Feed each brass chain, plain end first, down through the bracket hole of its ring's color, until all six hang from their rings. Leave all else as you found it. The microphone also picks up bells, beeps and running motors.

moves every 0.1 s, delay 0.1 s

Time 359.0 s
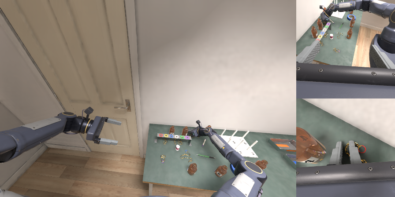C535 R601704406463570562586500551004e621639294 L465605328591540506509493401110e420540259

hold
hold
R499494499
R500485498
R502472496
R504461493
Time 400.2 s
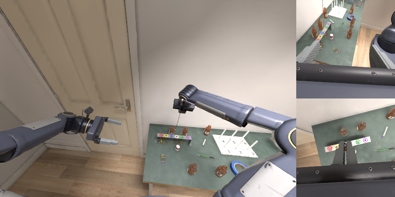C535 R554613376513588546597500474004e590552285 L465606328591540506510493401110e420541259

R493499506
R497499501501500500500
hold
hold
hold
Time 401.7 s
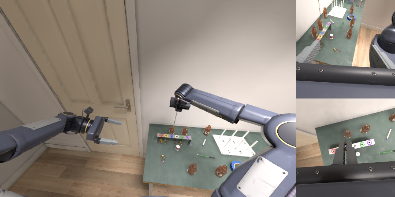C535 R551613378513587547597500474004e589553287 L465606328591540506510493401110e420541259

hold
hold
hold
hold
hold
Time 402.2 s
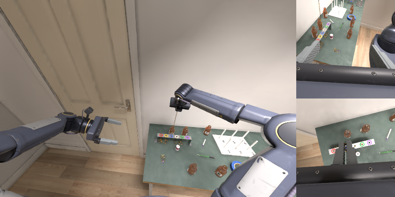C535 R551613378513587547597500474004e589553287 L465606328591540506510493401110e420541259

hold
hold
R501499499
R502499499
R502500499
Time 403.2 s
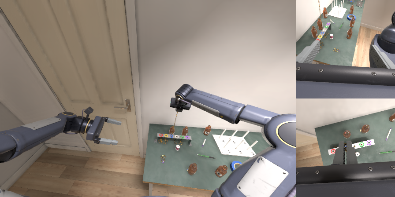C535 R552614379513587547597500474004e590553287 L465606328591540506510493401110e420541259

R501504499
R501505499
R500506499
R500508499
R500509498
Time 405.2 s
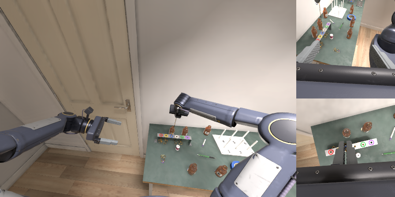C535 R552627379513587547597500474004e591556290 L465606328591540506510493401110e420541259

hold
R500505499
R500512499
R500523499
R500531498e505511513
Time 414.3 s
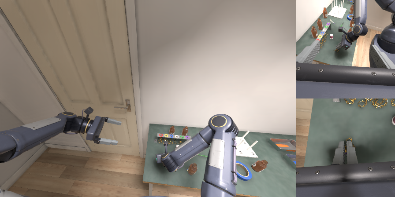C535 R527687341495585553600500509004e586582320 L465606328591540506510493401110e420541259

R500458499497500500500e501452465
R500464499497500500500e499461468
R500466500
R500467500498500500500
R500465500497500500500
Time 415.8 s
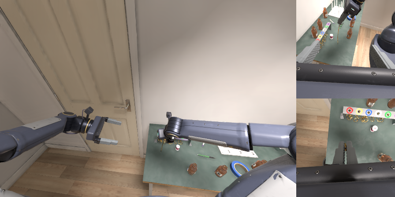C535 R525636340496591542600500510004e585547275 L463607327591540506510493401110e419542257

R500499499
hold
hold
hold
hold
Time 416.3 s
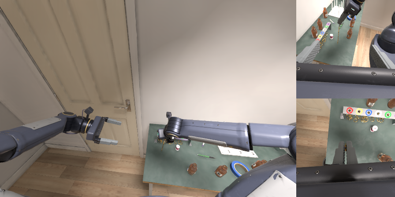C535 R525636340496591542600500510004e585547275 L463607327591540506510493401110e419542257

hold
hold
hold
hold
hold
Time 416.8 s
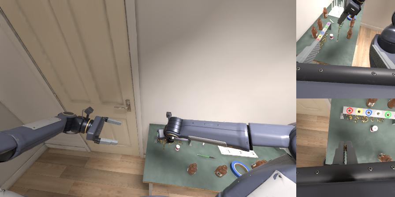C535 R525636340496591542600500510004e585547275 L463607327591540506510493401110e419542257

hold
hold
hold
hold
hold
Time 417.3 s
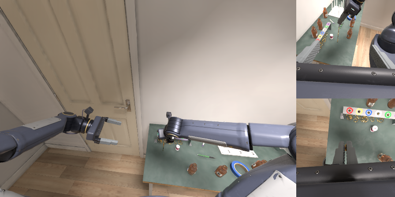C535 R525636340496591542600500510004e585547275 L463607327591540506510493401110e419542257

hold
hold
hold
hold
hold
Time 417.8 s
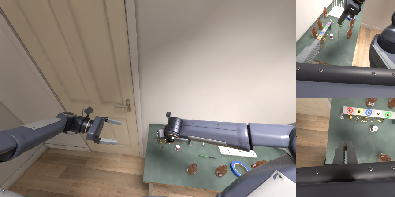C535 R525636340496591542600500510004e585547275 L463607327591540506510493401110e419542257

hold
hold
hold
hold
hold
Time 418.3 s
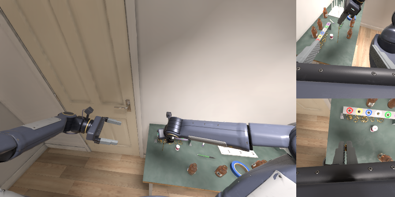C535 R525636340496591542600500510004e585547275 L463607327591540506510493401110e419542257

hold
hold
hold
hold
hold
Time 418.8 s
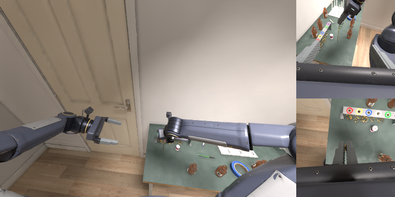C535 R525636340496591542600500510004e585547275 L463607327591540506510493401110e419542257

hold
hold
hold
hold
hold
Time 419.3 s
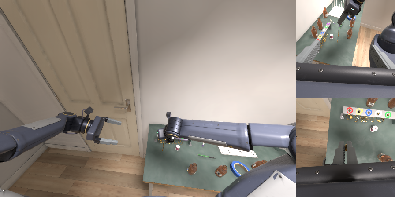C535 R525636340496591542600500510004e585547275 L463607327591540506510493401110e419542257

hold
hold
hold
hold
hold
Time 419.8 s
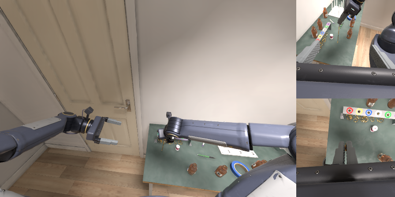C535 R525636340496591542600500510004e585547275 L463607327591540506510493401110e419542257

hold
hold
hold
hold
hold
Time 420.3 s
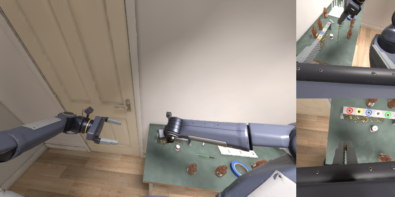C535 R525636340496591542600500510004e585547275 L463607327591540506510493401110e419542257

hold
hold
hold
hold
hold
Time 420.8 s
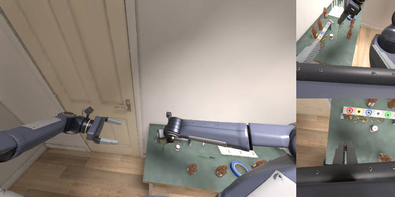C535 R525636340496591542600500510004e585547275 L463607327591540506510493401110e419542257

hold
R501500499
R503500500
R506499502
R509499504500501500500
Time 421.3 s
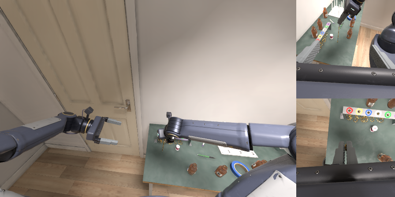C535 R525636340496591542600500510004e585547275 L463607327591540506510493401110e419542257

R514499506501502500500
R519499509501502500500
R526499513501503500500
R532499517501504500500
R540499521502505499500
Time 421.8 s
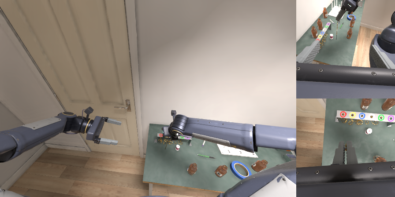C535 R535636346497590543600501506004e586547271 L463607327591540506510493401110e419542257

R544499523502505499500
R548499525502505500500
R550499526502506500500
R549499526503506500500e513508503
R546499524502505499500
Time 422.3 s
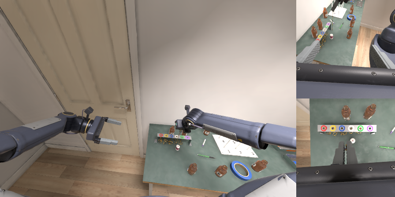C535 R558636359501589545600500497004e590549270 L463607327591540506510493401110e419542257

R542500522502505499500
R537499519502504499500
R530499515502504500500
R523499511501503500500
R515499508
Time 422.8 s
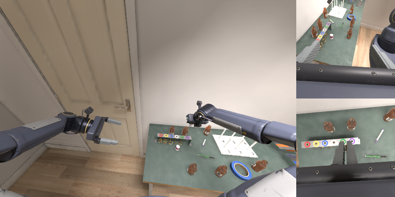C535 R579636370505588548599500489004e596552273 L465606328591540506510493401110e420541259

R510499505501501499500
R506499502
R503499501
hold
R500499499
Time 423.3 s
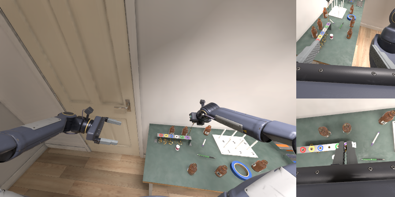C535 R581636372506587548599499488004e596554274 L463607327591540506510493401110e419542257

hold
hold
R500499499
hold
hold
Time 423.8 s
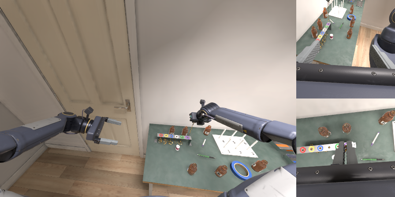C535 R581636372506587548599499488004e596554273 L463607327591540506510493401110e419542257

hold
hold
hold
hold
hold
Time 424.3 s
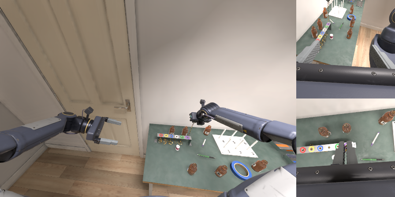C535 R581636372506587548599499488004e596554273 L463607327591540506510493401110e419542257

hold
hold
hold
hold
hold
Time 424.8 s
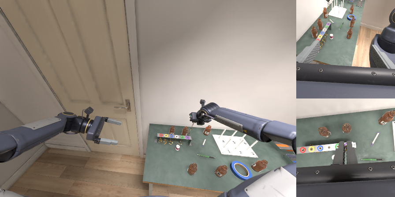C535 R581636372506587548599499488004e596554273 L463607327591540506510493401110e419542257

hold
hold
hold
hold
hold
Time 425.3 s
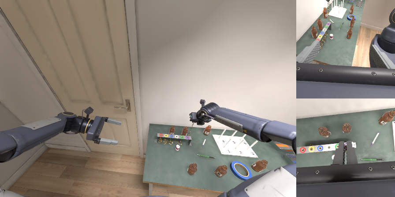C535 R581636372506587548599499488004e596554273 L463607327591540506510493401110e419542257

hold
R500507499
R500514499
R499519499
R499518499
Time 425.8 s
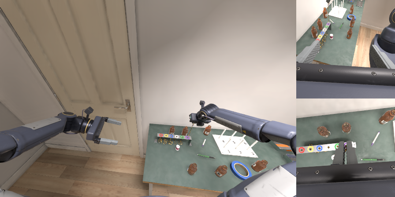C535 R581640372506587548599499488004e597555276 L463607327591540506510493401110e419542257

R499517498
R500516498
R500516499
R500514499
R499509499
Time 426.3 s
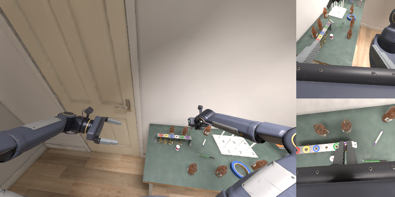C535 R581649372506587548599499488004e599558279 L463607327591540506510493401110e419542257

hold
hold
hold
hold
hold
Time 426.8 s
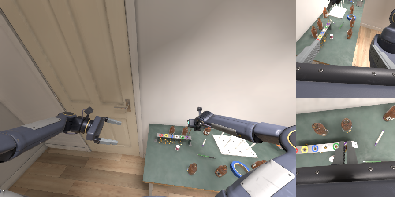C535 R581651371506587548599499488004e599558280 L463607327591540506510493401110e419542257

hold
hold
hold
hold
hold
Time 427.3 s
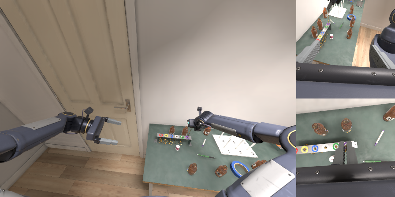C535 R581651372506587548599499488004e599558280 L463607327591540506510493401110e419542257

hold
R500504499
R500511499
R500520499
R499528499
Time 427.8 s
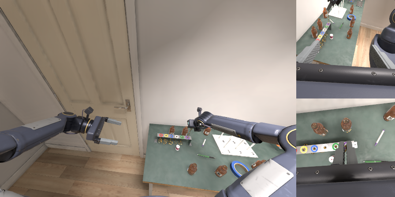C535 R581654372506587548599499488004e599560282 L463607327591540506510493401110e419542257

R498536500
R498541501e508521524
R497538503
R497532504
R497522504
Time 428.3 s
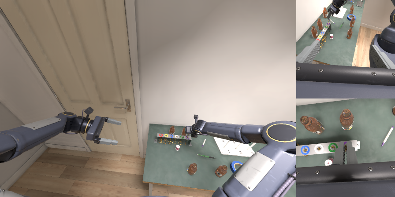C535 R582672374507587548599499488004e604569294 L465606328591540506510493401110e420541259

R498515502
R499507500
R500502499
hold
hold
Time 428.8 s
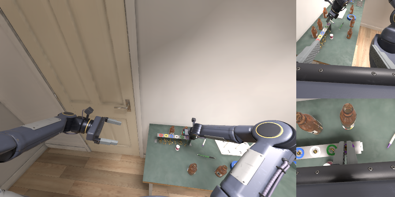C535 R582678375507587548599499488004e604572297 L465606328591540506510493401110e420541259

hold
hold
hold
hold
hold
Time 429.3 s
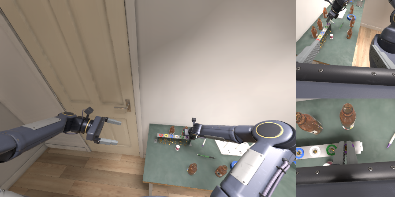C535 R582678375507587548599499488004e604572297 L465606328591540506510493401110e420541259

hold
hold
hold
hold
hold
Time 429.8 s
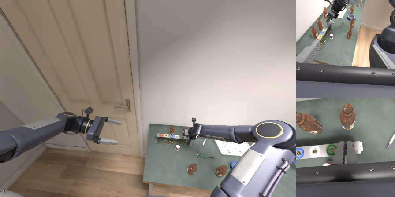C535 R582678375507587548599499488004e604572297 L465606328591540506510493401110e420541259

hold
hold
hold
hold
hold
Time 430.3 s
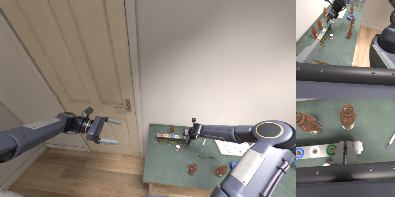C535 R582678375507587548599499488004e604572297 L465606328591540506510493401110e420541259

hold
hold
hold
hold
hold
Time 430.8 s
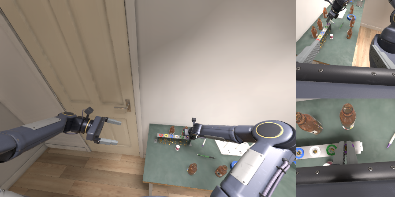C535 R582678375507587548599499488004e604572297 L465606328591540506510493401110e420541259

hold
hold
hold
hold
R500499499500500501520
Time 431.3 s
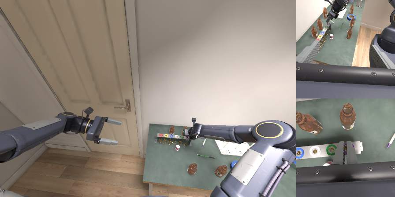C535 R582678375507587548599499488004e604572297 L465606328591540506510493401110e420541259

hold
hold
hold
hold
hold
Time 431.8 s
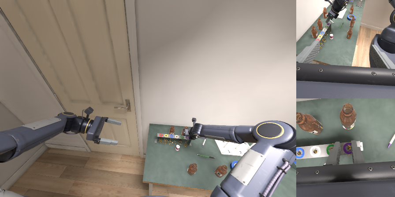C535 R582678375506588548599500488024e604572297 L465606328591540506510493401110e420541259

R499496498
R499489497
R498480493500500499536
R496473485
R493470477500500500500
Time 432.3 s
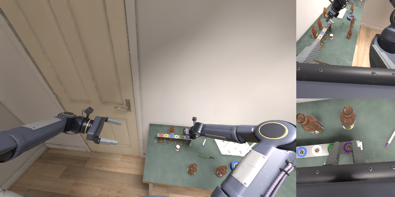C535 R582671373507587548599499487024e603565292 L465605328591540506509493401110e420540259

R492468469
R492471466
R491474466
R492482472
R493486477
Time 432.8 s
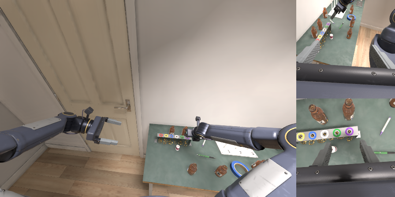C535 R576659357506587548599500488060e594552275 L463607327591540506510493401110e419542257

R496492485
hold
hold
hold
R500499499
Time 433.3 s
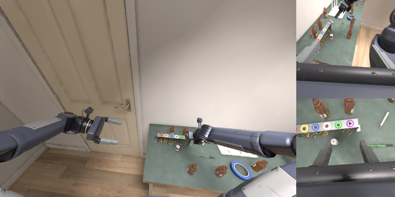C535 R574656352506588548599500488060e591550272 L463607327591540506510493401110e419542258

hold
hold
hold
hold
hold
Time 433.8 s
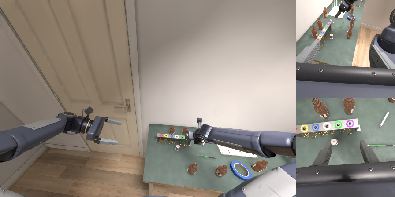C535 R574656352506588548599500488060e591550271 L463607327591540506510493401110e419542257

hold
hold
hold
hold
hold
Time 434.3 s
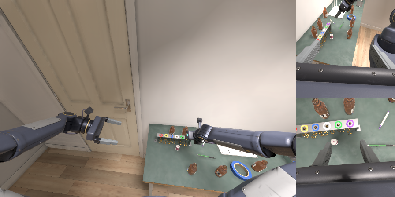C535 R574656352506588548599500488060e591550271 L463607327591540506510493401110e419542257

done
